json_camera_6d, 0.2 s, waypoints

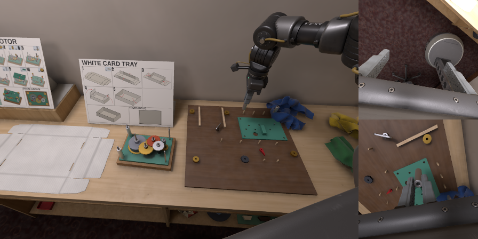R 291 -86 738, 1 66 75, 23 -73 64, 15. L -510 209 269, 0 67 75, 96 -22 19, 110. Base. Head -17 48. Camera 652, 0 -67 -75
{"right": {"position": [0.291, -0.086, 0.738], "rotation": [-0.973, -0.169, 0.160, 0.232, -0.729, 0.644], "gripper": 0.015}, "left": {"position": [-0.510, 0.209, 0.269], "rotation": [-0.291, -0.713, 0.638, 0.957, -0.217, 0.194], "gripper": 0.110}, "base": [0.000, 0.000, 0.000], "head": [-0.294, 0.842]}

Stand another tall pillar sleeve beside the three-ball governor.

{"right": {"position": [0.232, -0.078, 0.715], "rotation": [-0.971, -0.176, 0.162, 0.240, -0.724, 0.647], "gripper": 0.000}, "left": {"position": [-0.510, 0.209, 0.269], "rotation": [-0.291, -0.714, 0.637, 0.957, -0.217, 0.193], "gripper": 0.110}, "base": [0.000, 0.000, 0.000], "head": [-0.308, 0.846]}
